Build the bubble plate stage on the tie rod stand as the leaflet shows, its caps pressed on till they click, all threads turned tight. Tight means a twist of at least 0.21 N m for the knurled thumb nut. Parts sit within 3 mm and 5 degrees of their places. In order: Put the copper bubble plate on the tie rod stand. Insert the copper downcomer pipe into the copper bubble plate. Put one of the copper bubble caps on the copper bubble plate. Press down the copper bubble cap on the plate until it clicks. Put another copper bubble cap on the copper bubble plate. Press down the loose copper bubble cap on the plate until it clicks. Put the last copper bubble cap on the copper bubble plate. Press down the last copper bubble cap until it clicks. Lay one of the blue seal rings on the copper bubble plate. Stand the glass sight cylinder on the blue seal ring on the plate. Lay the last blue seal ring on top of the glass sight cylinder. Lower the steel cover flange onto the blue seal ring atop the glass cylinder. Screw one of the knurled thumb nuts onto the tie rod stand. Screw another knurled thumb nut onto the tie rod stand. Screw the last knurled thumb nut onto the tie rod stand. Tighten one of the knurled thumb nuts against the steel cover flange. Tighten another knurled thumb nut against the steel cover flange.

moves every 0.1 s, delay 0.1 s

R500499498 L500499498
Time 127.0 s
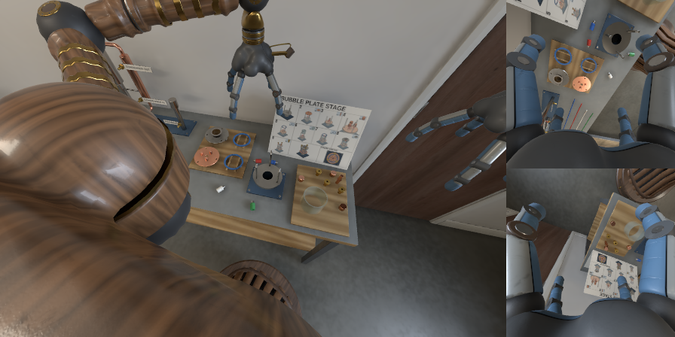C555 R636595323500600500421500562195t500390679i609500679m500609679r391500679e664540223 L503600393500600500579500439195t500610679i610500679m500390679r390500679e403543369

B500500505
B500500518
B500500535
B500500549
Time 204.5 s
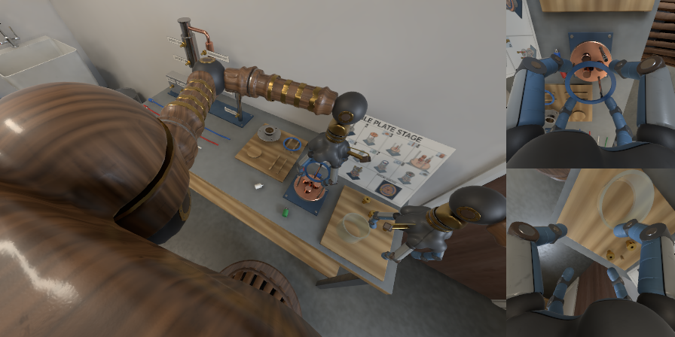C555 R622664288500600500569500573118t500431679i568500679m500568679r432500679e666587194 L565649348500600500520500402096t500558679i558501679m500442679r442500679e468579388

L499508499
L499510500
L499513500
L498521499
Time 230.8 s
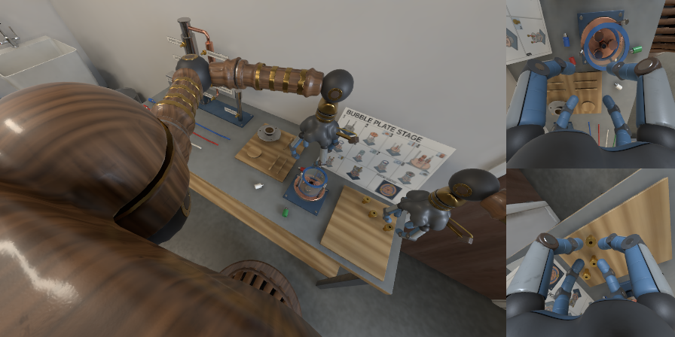C555 R639672305500600500405500532046t500467679i533500679m500533679r468500679e667582206 L557643370501600500513500401085t500553678i551500679m500448678r449500679e452576388

L476514554500503500500t500499500i501500500m500499500r499500500
L476513554501504500500m500497501
L476513555501504500500t500502501e485503497
L476513555501503500500e488503497
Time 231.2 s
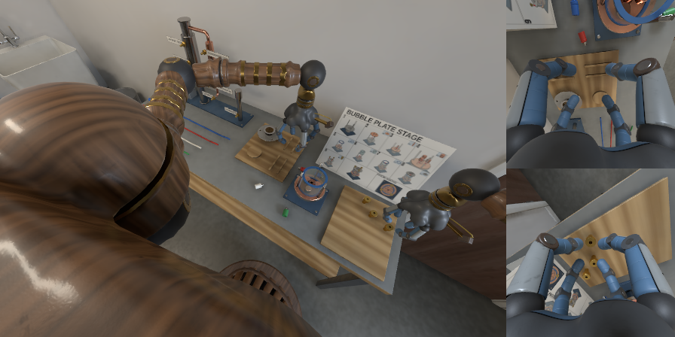C555 R640672305500600500405500532046t500467679i533500679m500533679r468500679e668582206 L548649391501600499508499400081t500551678i550500678m500450678r450500678e443578386

L476513555502503500500e492502498
L477513554502504500500
L477513554501504500500
L478513553501503500500e506504501
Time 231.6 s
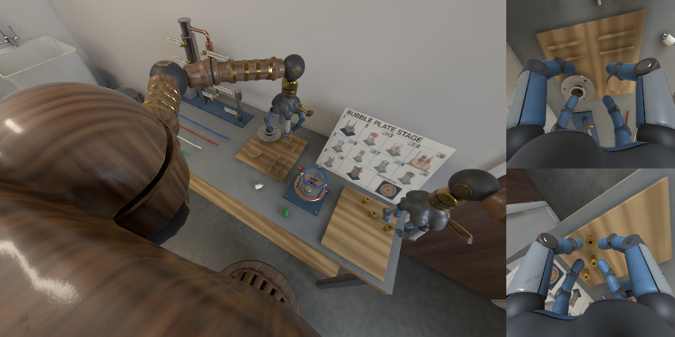C555 R640673305500600500405500532046t500467679i533500679m500533679r468500679e668582206 L538656416500600499502499400084t500552679i551500679m500448679r448500679e438580385

L479513550501503500500e507502501
L483512541502503500500
L488514529502503500500
L494518515
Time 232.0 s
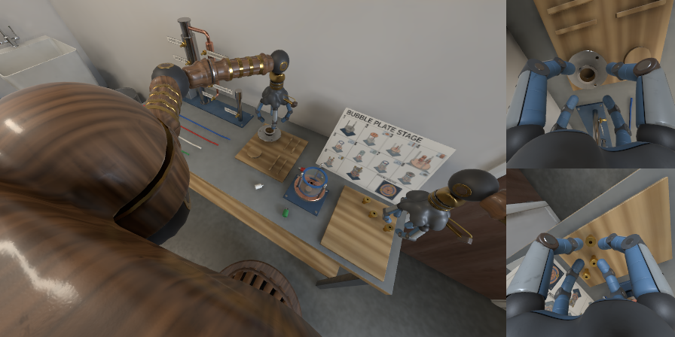C555 R640673305500600500405500532046t500467679i533500679m500533679r468500679e668582206 L528662439500600499497499400084t500552679i552500679m500448679r448500679e439582385

L499521504501501500500
L501518498
L501512498
L500506498
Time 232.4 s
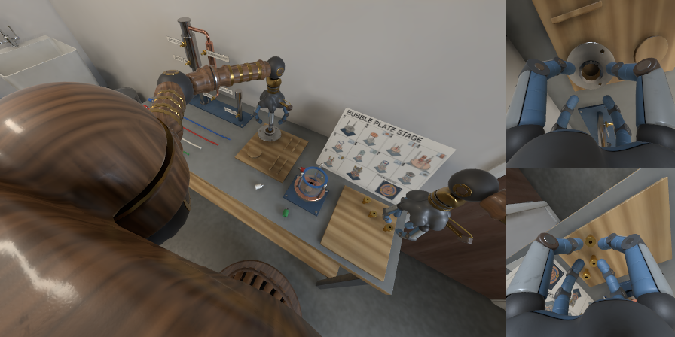C555 R640673305500600500405500532046t500467679i533500679m500533679r468500679e668582206 L527671443500600499494499400084t500552679i552500679m500448679r448500679e440587384

hold
hold
hold
hold
hold
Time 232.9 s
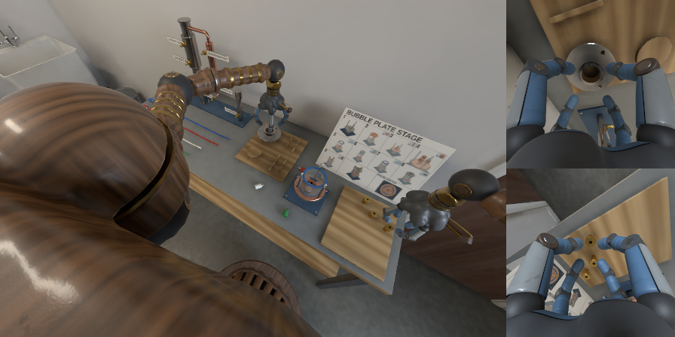C555 R640673305500600500405500532046t500467679i533500679m500533679r468500679e668582206 L527673443500600500495500400084t500552679i552500679m500448679r448500679e440588384

L500509499e507502501
L500519499
L500524499
L499525498
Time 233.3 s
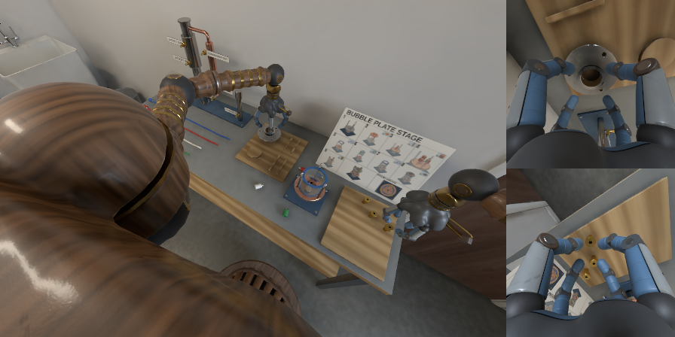C555 R640673305500600500405500532046t500467679i533500679m500533679r468500679e668582206 L527680443500600500494500400084t500552679i552500679m500448679r448500679e442591384

L499520498
L499513499
L500505499
L500501498
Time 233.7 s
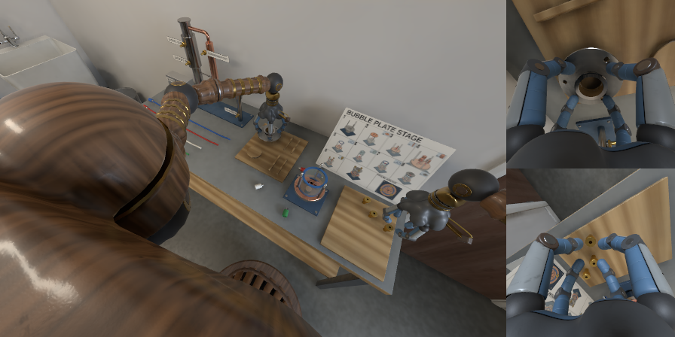C555 R639673305500600500405500532046t500467679i533500679m500533679r468500679e668582206 L527687443500600500494500400084t500552679i552500679m500448679r448500679e443594383

hold
hold
Lt500497500i498500500m500503500r502500500
Lt500491500i492500500m500509500r508500500
Lt500488500i489500500m500512500r511500500
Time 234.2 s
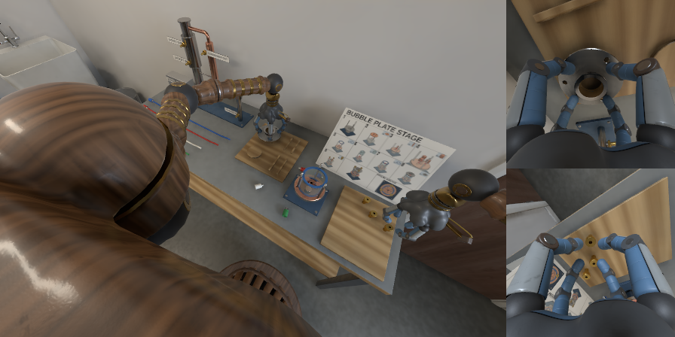C555 R640673305500600500405500532046t500467679i533500679m500533679r468500679e668582206 L527687443500600500495500400081t500550679i551500679m500449679r449500679e443595383

Lt500488500i489500500m500499500r511500500
Lt500488500i488500500r512500500
Lt500499500i492500500m500498500r508500500
Lt500496497i495500497m500513497r505500497
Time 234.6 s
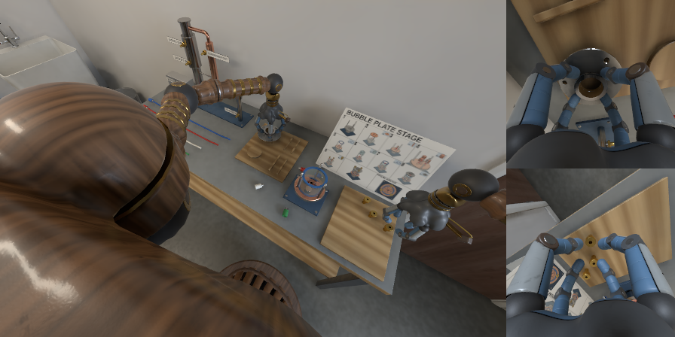C555 R640673305500600500405500532046t500467679i533500679m500533679r468500679e668582206 L527686442500600500494500400066t500537680i538500679m500451679r462500679e443595383

Lt500490494i488500493m500523493r513500493
Lt500485493i482500491m500525491r518500491
Lm500517493
Lt500488495m500516494
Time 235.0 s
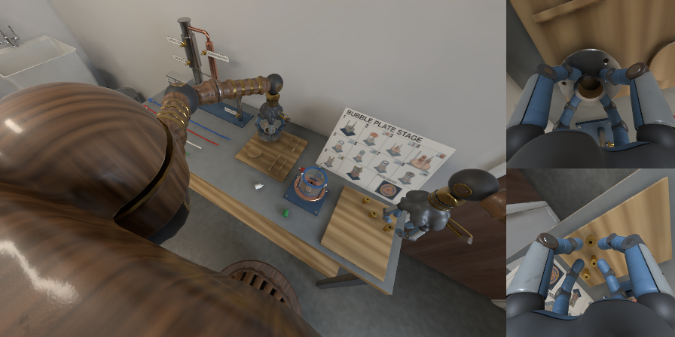C555 R640673305500600500405500532046t500467679i533500679m500533679r468500679e668582206 L527687442500600499494499400053t500536677i536499677m500463677r464500677e443595383

L500497500501499500500i484501493r516501493
hold
hold
hold
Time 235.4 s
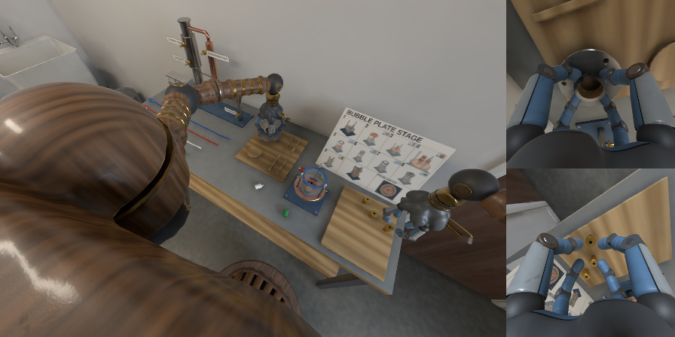C555 R639673305500600500405500532046t500467679i533500679m500533679r468500679e668582206 L527687443500600499495499400052t500535677i536499677m500463677r464499677e443595383

hold
L499496498
L500495498
Li484502493m500516493r516502493
hold
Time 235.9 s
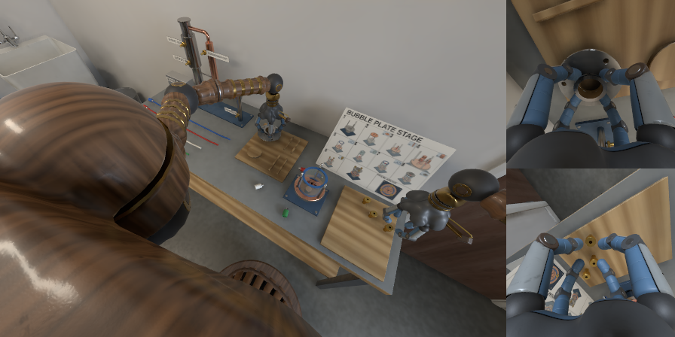C555 R639673305500600500405500532046t500467679i533500679m500533679r468500679e668582206 L527687442500600500495500400052t500535677i536499677m500463677r464499677e443595382

hold
L499486499e503491503
L500475498
L502466493500499500500
L505459484500498500500
